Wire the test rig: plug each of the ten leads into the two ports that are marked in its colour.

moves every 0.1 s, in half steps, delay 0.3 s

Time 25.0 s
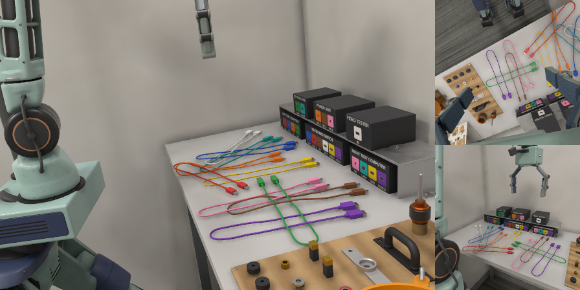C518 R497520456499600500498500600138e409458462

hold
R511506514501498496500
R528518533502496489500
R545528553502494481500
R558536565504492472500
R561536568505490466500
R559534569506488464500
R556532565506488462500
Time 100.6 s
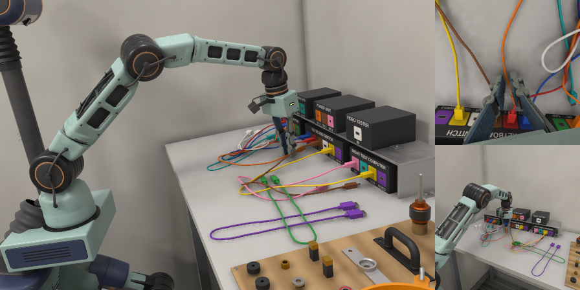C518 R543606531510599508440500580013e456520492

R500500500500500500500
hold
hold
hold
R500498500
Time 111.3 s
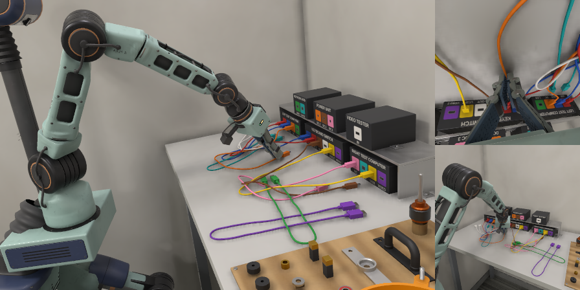C518 R532605527545581537436500577002e431503472

hold
hold
hold
hold
R502500502500500500526
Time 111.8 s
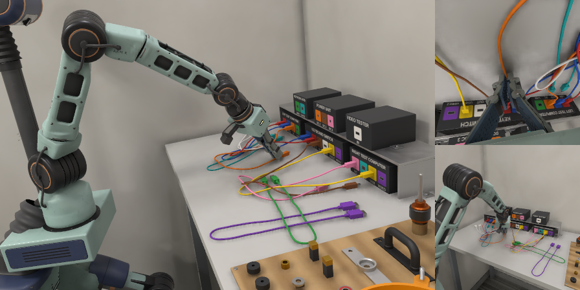C518 R533605527545581537436500577002e432503472

R507500503
R521500512
R533500521
R538502524
R533502519
R521500510
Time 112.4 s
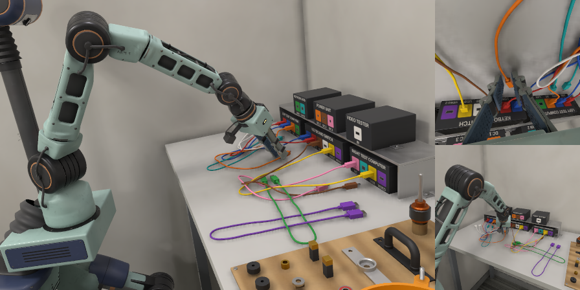C518 R537605530544581537436499577028e435505474

hold
hold
R500500500500500498472
hold
hold
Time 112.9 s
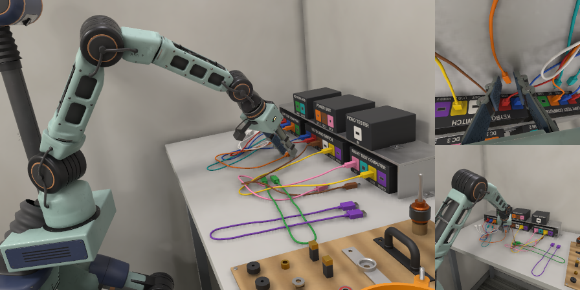C518 R542605532544581537436500577028e439507476

hold
hold
hold
hold
hold
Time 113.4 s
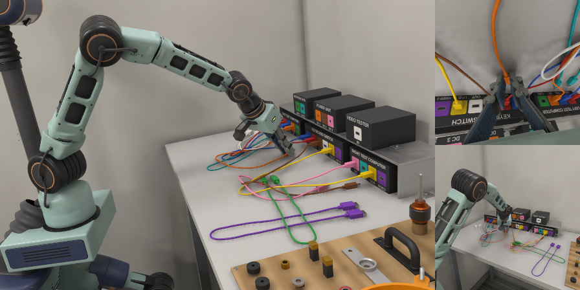C518 R542605532545581537436500577011e439507476

R502472498500508500500
R503446495500518500500
R505436493500528500500
R510442490500536500500
R510440488500538500500
R509440486500538500500
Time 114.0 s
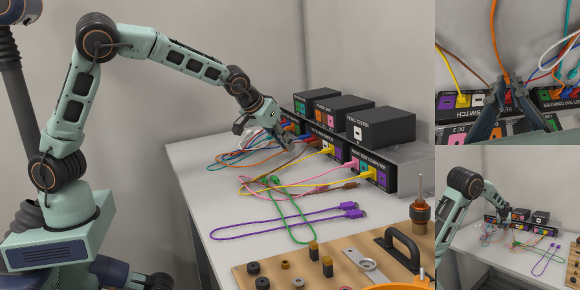C518 R542596531549581532446500584011e433503481

R511440485500532500500
R511444487500526500500
R517464492
R519488502
R515502503500500500500
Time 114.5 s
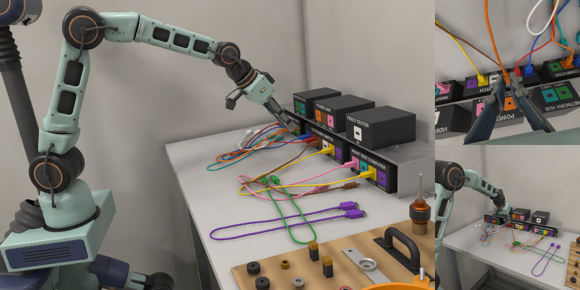C518 R545581528556581516473500596011e425498492

hold
hold
hold
hold
R524498507
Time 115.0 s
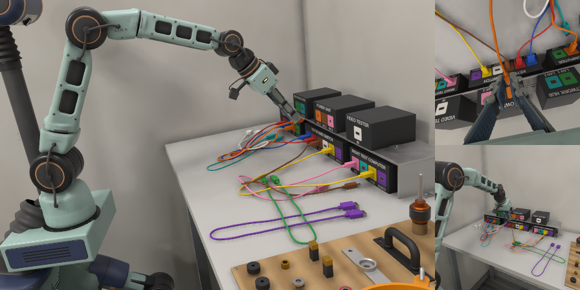C518 R548579528557581514477500597011e427499492

R548498512
R548502512
R532500507
R522498507
R518500506
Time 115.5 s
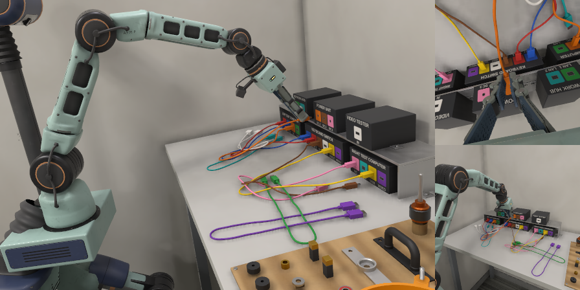C518 R556579529556582514477500597011e434503493

R511500504
hold
hold
hold
hold
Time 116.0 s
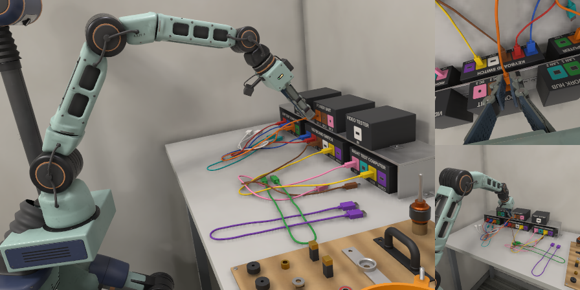C518 R558578530556582513477500597011e437505494

R513500503
R520500506e516510496
R524500507
R526502508
R524502507501500496500
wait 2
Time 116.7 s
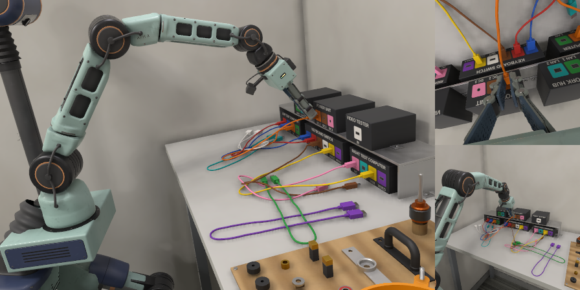C518 R560578530555583513477500597011e440507494

R509500502
R500500500501500496510
R500500500501500496506
hold
hold
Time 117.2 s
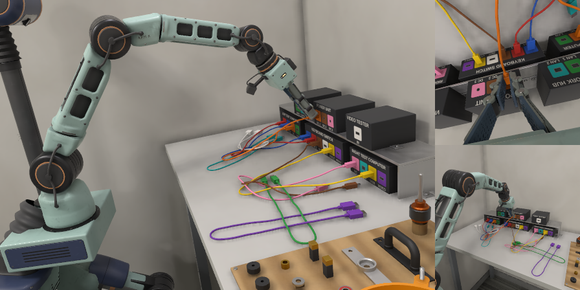C518 R560578530556582513477500597012e439506494

R498496498
R490476502500498500500
R482458510500494500490
R472470541500484500500
R468494569500474500500
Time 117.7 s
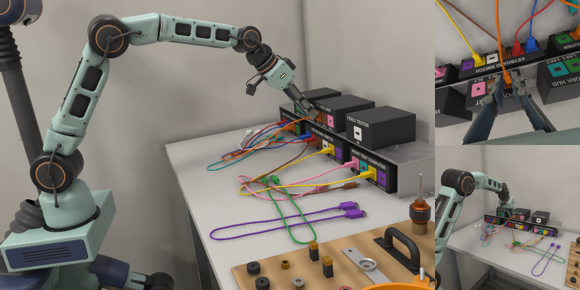C518 R560576530557581513477500597017e437505494

R472526574500468500500
R474544567500464500500
R477556563500462500500
R476556565500462500500
R476556565500464502500
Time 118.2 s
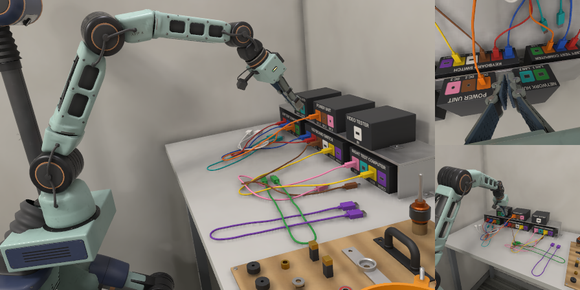C518 R552577546552581526454501589004e437504493

R474558567500466502500
R478550556502474500500
R481538545502482500500
R491520523
hold
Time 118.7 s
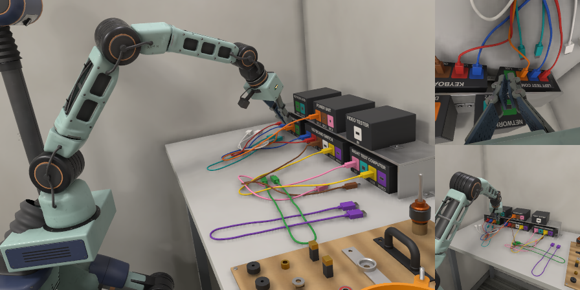C518 R546592563541581541429500570004e445510491

hold
R500500498
R498502498500500500506
R485502495500502500500
R469504489500506500500
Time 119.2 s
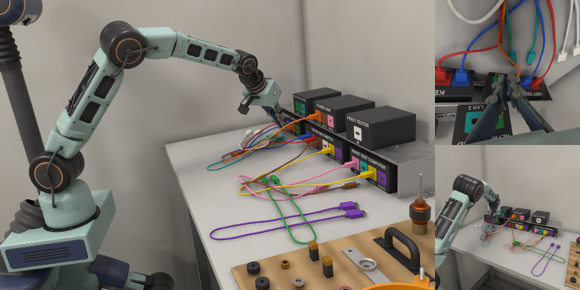C518 R545595566539581543426500568004e446511491

R452506480500512500500
R444512478500516500500
R451526484
R469538491498504500500
R489540496
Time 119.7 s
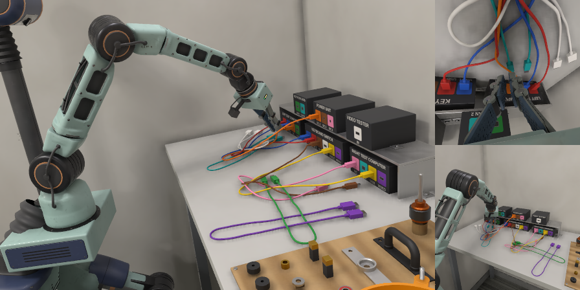C518 R535597563543581540432500573010e437505491

R499530504
R509518504500500502500
R513506505500500502515
R507500505500500500500
R503500503
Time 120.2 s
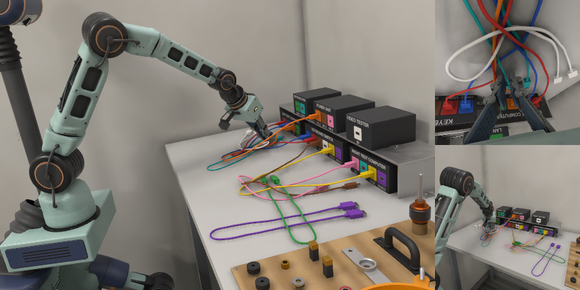C518 R533605562543581539433500575010e438505492

hold
hold
R510500506
R518500514
R523500519
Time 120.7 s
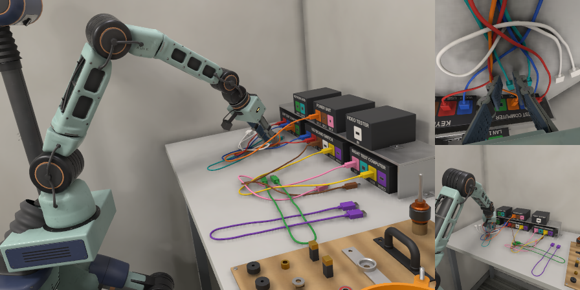C518 R533605563543581539433500575025e439506493

R523500521
R518500518
R514502515
R508500506
hold
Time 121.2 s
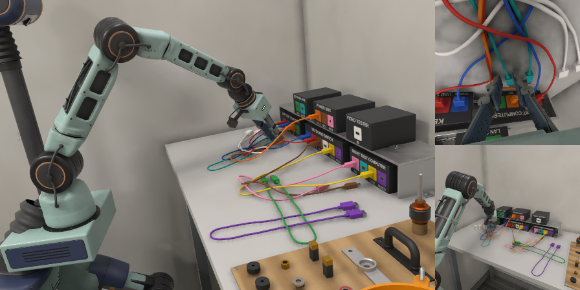C518 R539605568543581539433500575025e443509496

hold
hold
R500500500500500500475
hold
hold
hold
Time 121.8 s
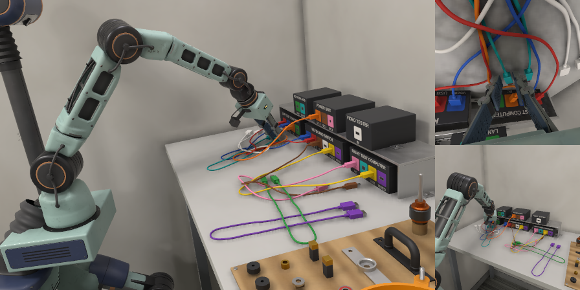C518 R540605568543581539433500575025e444510497

hold
hold
R496500499
R477496489500504500500
R460486476500510500500
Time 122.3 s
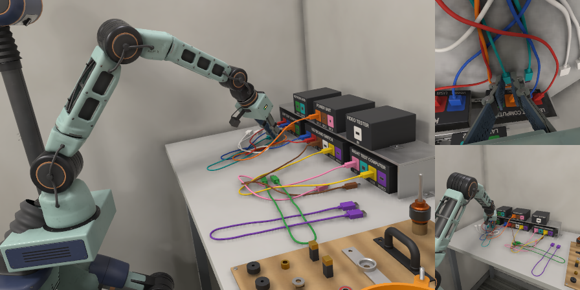C518 R540605568543581539433500575014e444509497

R459464474500520500500
R471446480500530500500
R490436482500534500500
R507436478498536502500
R524442472498536502500
